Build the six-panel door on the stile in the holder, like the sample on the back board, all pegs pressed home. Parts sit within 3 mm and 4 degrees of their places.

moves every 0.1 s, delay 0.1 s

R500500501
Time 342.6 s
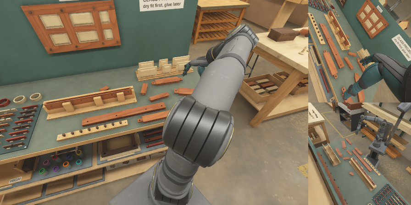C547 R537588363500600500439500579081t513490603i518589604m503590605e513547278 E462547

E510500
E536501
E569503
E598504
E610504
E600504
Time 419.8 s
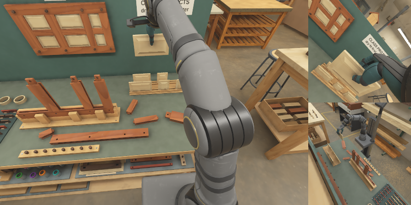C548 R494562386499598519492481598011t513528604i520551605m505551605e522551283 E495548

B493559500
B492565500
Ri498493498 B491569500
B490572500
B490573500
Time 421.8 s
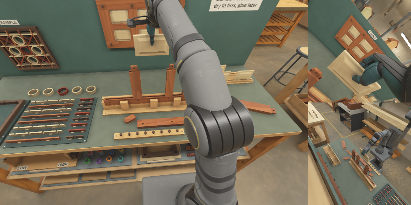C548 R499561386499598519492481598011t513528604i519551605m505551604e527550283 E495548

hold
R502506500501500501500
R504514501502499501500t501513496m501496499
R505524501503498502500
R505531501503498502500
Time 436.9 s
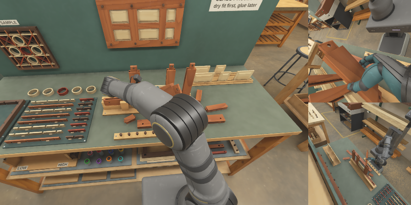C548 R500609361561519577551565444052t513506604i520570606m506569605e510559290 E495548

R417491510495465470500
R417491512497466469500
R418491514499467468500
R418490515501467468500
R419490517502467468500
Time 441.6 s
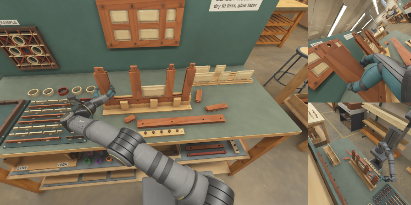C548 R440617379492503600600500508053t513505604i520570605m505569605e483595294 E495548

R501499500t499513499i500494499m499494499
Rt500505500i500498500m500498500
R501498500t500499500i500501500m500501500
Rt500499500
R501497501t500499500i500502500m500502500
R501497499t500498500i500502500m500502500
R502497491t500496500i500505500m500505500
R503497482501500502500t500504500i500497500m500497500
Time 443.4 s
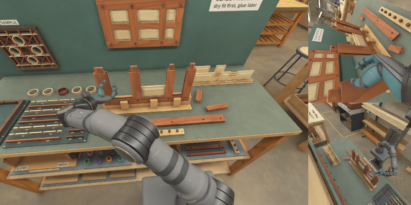C548 R451604373507472596562577518032t513519604i520559605m506567605e493572289 E495548

R517478506514501548500m500495500
R517478506514502548500m500495500
R517478508513502548500t500504499i500498499m500498499
R518478509513502548500t499500500i501500500m500498500
R519478512512502548500t500499500i500501500
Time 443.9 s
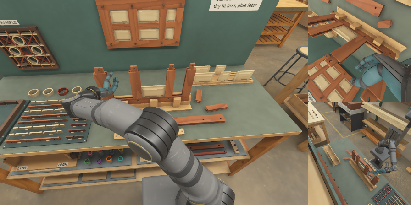C548 R457595375530467589504594534026t513521604i520558605m505561605e503562286 E495548

R521478514511502548500
R522478518510502548500m500499500
R524479522509502548500
R526480528506502548500
R530480535503503548500
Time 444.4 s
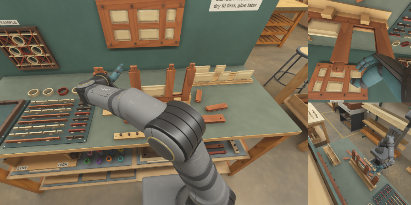C548 R466587382550482585449572546028t513519604i520560605m505560605e513555283 E495548

R535483545499503547500
R539485554495502546500
R544491560492504545500
R547497561490506545500
R548503557490510545500
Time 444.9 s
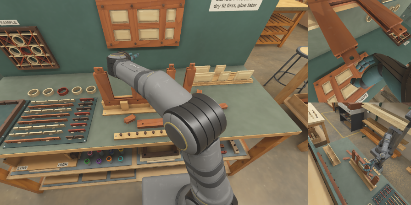C548 R481584402555522581418532547028t513519604i520560605m505560605e520554289 E495548

R549508552490514545500
R549512546491517545500
R550516541491519544500
R549518538491521543500
R549520535491522543500
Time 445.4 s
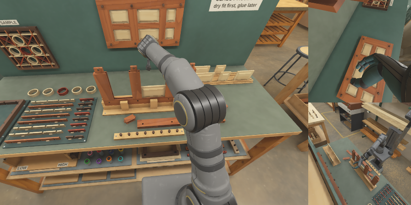C548 R500590420545563564424489564028t513519604i520560605m505560605e526559301 E495548

R549521533491523542500
R549523530491524542500
R548523528491524541500
R546523526491523539500
R541521522492521535500
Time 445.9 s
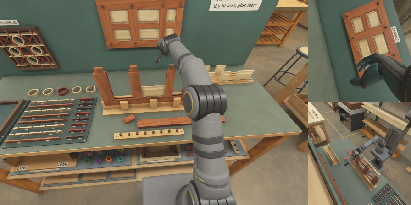C548 R517600432518589543463466586028t513519604i520560605m505560605e534568313 E495548

R535518518493518529500
R526514513495514522500
R518510509497510514500
R510505505498505508500
hold
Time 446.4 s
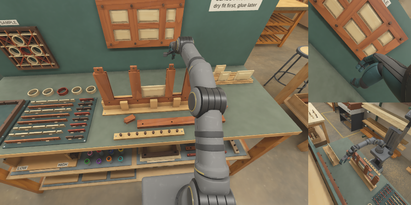C548 R527606437498594534490466593028t513519604i520560605m505560605e539575318 E495548

R502500500
hold
hold
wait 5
B500498500
B502490500
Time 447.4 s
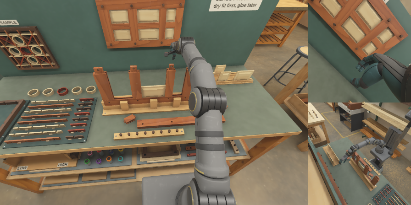C548 R527606437497594534491466594028t513519604i520560605m505560605e539576319 E495548

B504479500
R502500501 B506468500
B507458500
B508449499
B509441499
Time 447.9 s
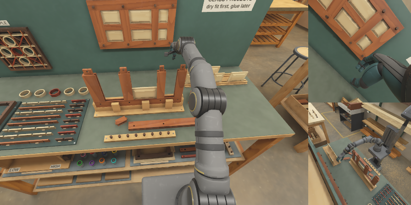C548 R534604438497594534491466594028t513519604i520560605m505560605e543574319 E495548

B511435499
B512431500
B512429500
B512429500
B512431499
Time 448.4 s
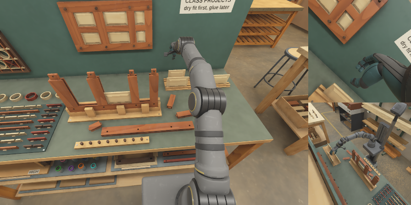C548 R532607441497594534491466594028t513519604i520560605m505560605e544577323 E495548

B511435499
B510440499
B509447500
B507456500
B505466500
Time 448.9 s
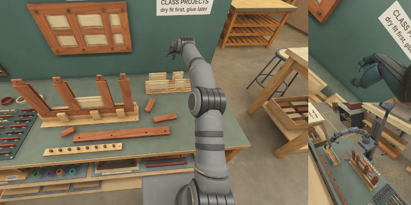C549 R530607442497594534492466594028t513519604i520560605m505560605e539577323 E495548

B504477500
R499499499 B502488500
hold
hold
hold
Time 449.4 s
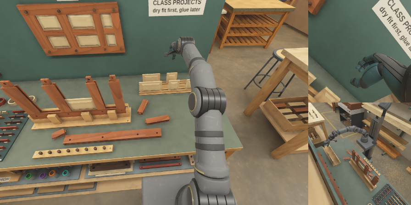C548 R530610438497594534491466594028t513519604i520560605m505560605e542580319 E495548

hold
R501508500
R502517501
R503534501
R505546502
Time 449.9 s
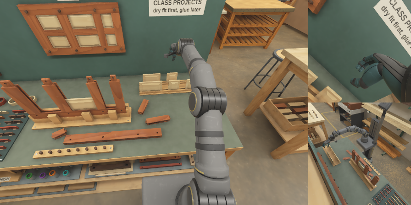C548 R531616438497594534491466594028t513519604i520560605m505560605e542580320 E495548

R505553502
R505552502
R504543501
R503531501
R502518500
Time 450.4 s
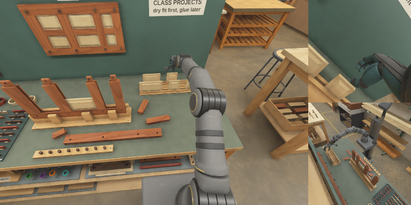C548 R533633439497594534491466594028t513519604i520560605m505560605e544583322 E495548

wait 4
R500500500
hold
hold
R501507500
R501515500
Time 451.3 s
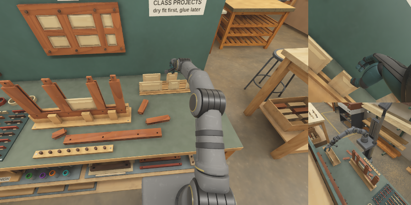C548 R533635439497594534491466594028t513519604i520560605m505560605e544584322 E495548

R501525500
R500529500
R500528500
R500523500
R500514500
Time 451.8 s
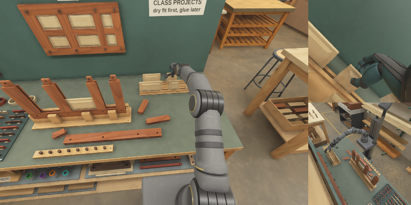C548 R533645439497594534491466594028t513519604i520560605m505560605e544587324 E495548

hold
hold
Rt500502500i500499500m500497500
Rt500504500i500497500m500495500
Rt500504500m500495500
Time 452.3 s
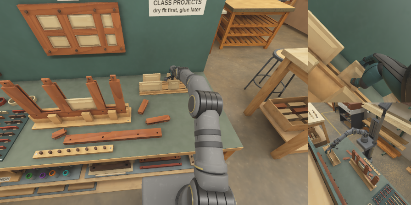C548 R533647439497594534491466594025t513521604i520559605m505557605e544588324 E495548

Rt500504500i500496500m500495500
Rt500504500i500497500m500495500
Ri500496500m500495500
Rt500503500i500496500m500495500
Rt500499500i500496500m500500499
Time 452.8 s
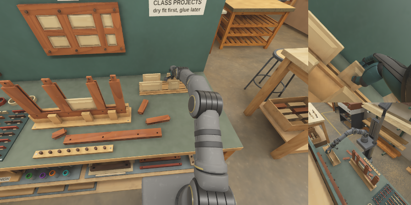C548 R533647439497594534491466594015t513525604i520553605m506551606e544588324 E495548

Ri500496500m500500499
Ri500496500
Ri500496500
Rt500504500i500500499m500499500
Rt501509498i500498499m500497499
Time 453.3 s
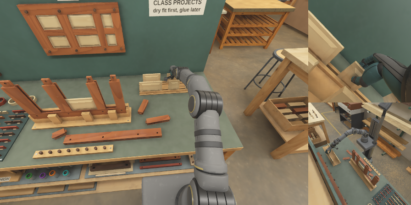C548 R533647439497594534491466594015t513523604i520549605m506551605e544588324 E495548

Rt501514496i499496498m500495498
Rt501513496i499494498m499494498
Ri499493498m499493497
hold
hold
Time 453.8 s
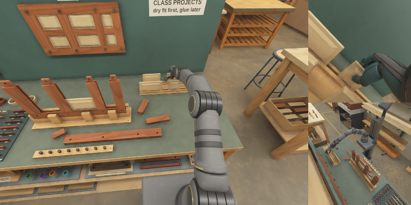C548 R533647439497594534491466594011t513526604i520550605m505550605e544588324 E495548

R501490500
R500479499
R495462495
R487450488499500500500
R473443477498499501500
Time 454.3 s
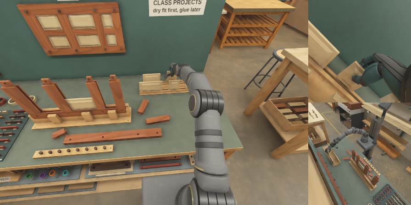C548 R531638438497594534491466594011t513526604i520549605m505550605e543583322 E495548

R462441466497499501500
R453441458496498501500
R450441455496499501500
R448442454495499501500
R447444454
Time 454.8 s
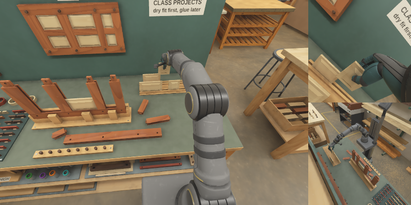C548 R514615423495595530490470595011t513526604i520549605m505549604e535567308 E495548

R445445454496499500500
R443447454497500500500
R441449455497500500500
R439452456497501499500t501513496m500495498
R437454456
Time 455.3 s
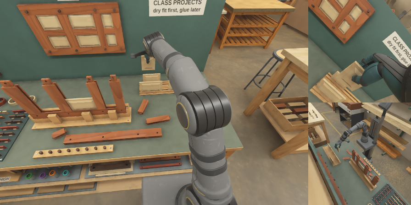C548 R489593403495597525490475596011t513526604i520549605m505550605e527559295 E495548

R436457454498502499500
R437459451498502499500
R438462448498502499500
R440465443497501499500
R443471440497500499500
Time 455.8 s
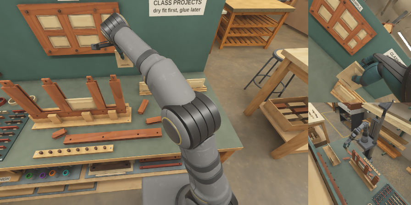C548 R464578383497597522492477597011t513526604i520549605m505550605e519559289 E495548

R448479442497500499500
R455489449497499499500
R469506468
R483522486
R494527499
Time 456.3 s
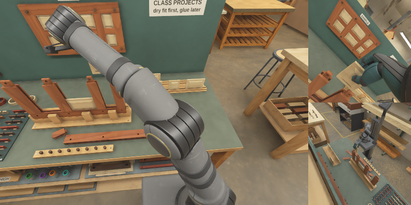C548 R449576368498598520491480598011t513526604i520549605m505550605e513560286 E495548

R500524502
hold
R502507501
hold
hold
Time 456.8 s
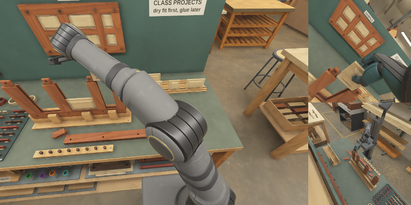C548 R449583368498598519490480598011t513526604i520549605m505550605e514559285 E495548

hold
hold
R501499500
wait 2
R501499500501500500500
R500500500502500498500
R499500500503500497500
R499500500504500496500
R499501499504500497500
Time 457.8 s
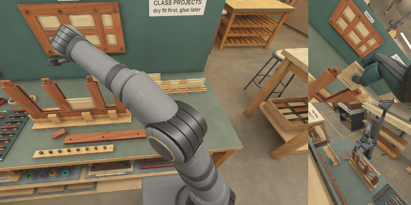C548 R448583368501598522490478597011t513526604i520549605m505550605e514560284 E495548

R500503500
R501504500
R500505500
R500504500500500501500
R501505500500500503500
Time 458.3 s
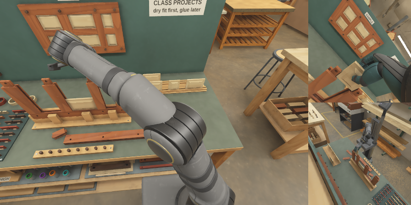C548 R448584368503597525490476596011t513526604i520549605m505550605e514559283 E495548

R503505501499500504500
R505505501499500504500i498493497
hold
R503501500500500502500
hold
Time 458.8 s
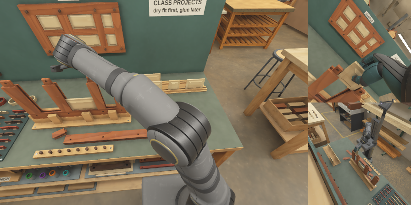C548 R449586368499597524491476597011t513526604i519549605m505549605e515558283 E495548

hold
hold
R501508501
R501519500
R501536500
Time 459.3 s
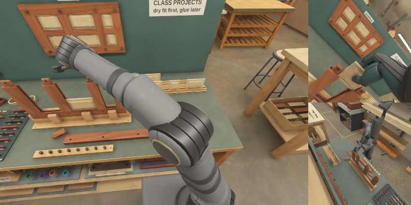C548 R449590368498597524491476597011t513526604i519549605m505549605e516558282 E495548

R501550500
R501560501499500500500
R502564501
R502565501
R501563500499500500500
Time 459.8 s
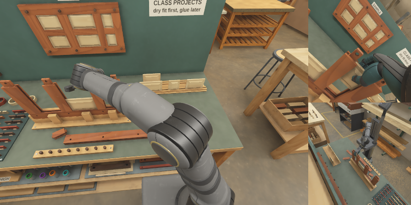C548 R449613368498597523491477597011t513526604i519549605m505549605e515558282 E495548

R501554500
R501543500
R502530500
R502520500t501510498i499495499m500497499
R501511500t500503499i500498499m500499499
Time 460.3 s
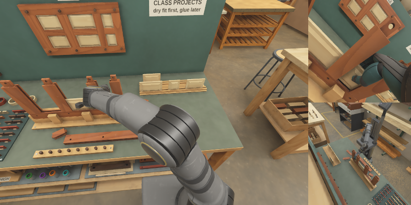C548 R449628368498597523491477597011t513526604i519549605m505550605e511561283 E495548

R501506500t500499500i500501500m500501500
Rt500499500i500501500m500501500
Rt500499500i500502500m500502500
Rt500498500i500502500m500502500
Rt500494500i500506500m500507500
Rt500495500i500507500m500507500
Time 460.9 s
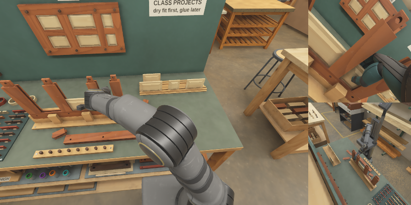C548 R449629368498597523491477597017t512523604i520552605m506553605e510561283 E495548

Rt500497500
hold
hold
R502499501i500501501
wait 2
R501490501m500501501
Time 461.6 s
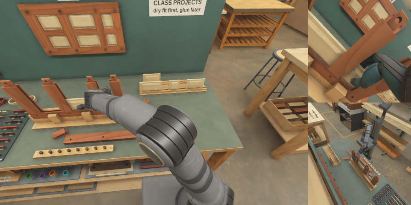C548 R449629368498597523491477597028t512519605i520560606m506559605e510561283 E495548

R501479498
R502465487
R506459472499500499500t500498500i500502500m500502500
R517470456495499496500t500493500i500508500m500507500
R531491449490497492500
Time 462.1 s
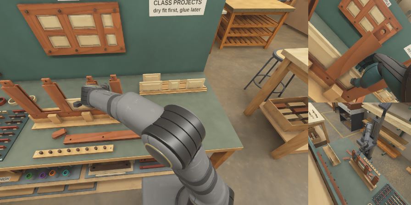C548 R450618361499598522490478597033t512517605i520562606m506562606e516557279 E495548

R548517460484494491500
R561536480480493492500
R570546501479493495500
R574549514480494498500
R578544520484496501500
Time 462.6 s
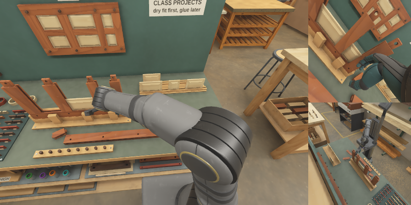C548 R473630352507600499481503598042t512512605i520567606m506567606e528553276 E495548

R581538523487497502500
R583531523491499503500
R581529522493500502500
R565531518495500502500
R547535513
